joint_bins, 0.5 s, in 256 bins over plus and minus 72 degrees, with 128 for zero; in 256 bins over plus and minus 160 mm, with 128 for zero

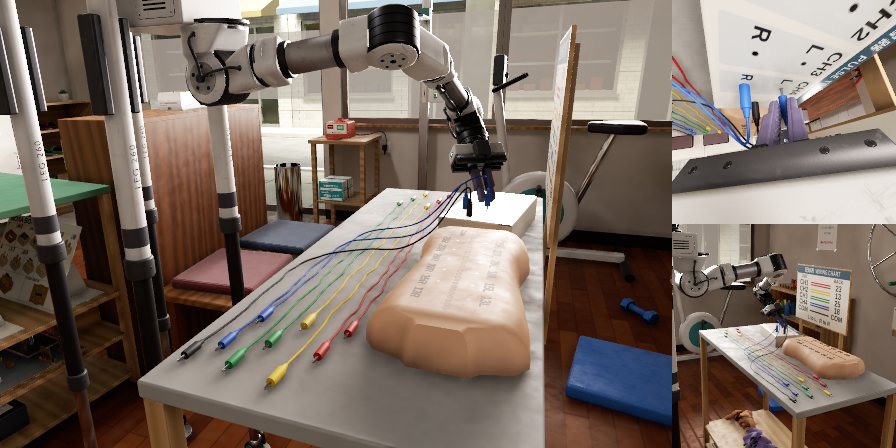R joints 3 102 -117 89 -101 100 -33, 755 195 873, 31 -61 -73, 89 45 0, 10. Torso joints 648. Base. Camera 847 -860 1130, -37 88 -30, 92 38 -3

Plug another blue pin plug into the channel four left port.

128 127 127 128 128 128 128 0 128 128 128 128
